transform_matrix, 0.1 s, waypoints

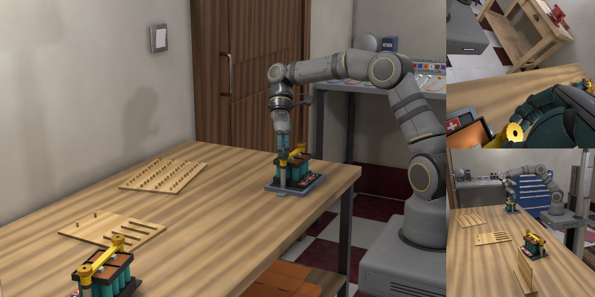R 453 -33 104, 0 0 -100, -37 93 0, 20, tips 13 23 104, 20 56 105, 5 56 105. Base. Camera -134 1259 573, 49 -82 -30, -86 -51 -3
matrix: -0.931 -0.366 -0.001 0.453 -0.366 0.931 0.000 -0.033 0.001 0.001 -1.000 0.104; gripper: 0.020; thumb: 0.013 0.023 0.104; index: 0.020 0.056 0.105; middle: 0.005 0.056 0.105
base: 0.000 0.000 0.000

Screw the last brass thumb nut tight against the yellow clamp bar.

matrix: -0.999 -0.049 0.000 0.453 -0.049 0.999 0.002 -0.033 0.000 0.002 -1.000 0.104; gripper: 0.005; thumb: 0.014 0.033 0.101; index: 0.019 0.051 0.104; middle: 0.005 0.052 0.103
base: 0.000 0.001 0.000
